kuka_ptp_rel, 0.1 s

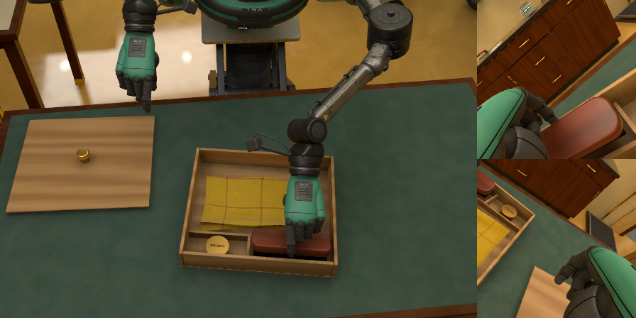R joints 120 75 -81 129 -104 88 -120, 478 -246 203, 0 0 -100, 99 -12 0, 34, tips 15 13 125, 15 80 125, 6 43 74, -10 40 66, -21 39 59. L joints 105 17 -99 63 55 -47 57, 761 32 65, 23 -4 -97, -97 11 -23, 30, tips 14 -16 124, 15 -77 125, 6 -45 62, -10 -43 56, -22 -42 51. Torso joints 156. Base. Camera 1313 -103 1008, -63 3 -78, 5 100 0

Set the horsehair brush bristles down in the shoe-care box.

R: GRIP(33.3)
L: GRIP(14.5)
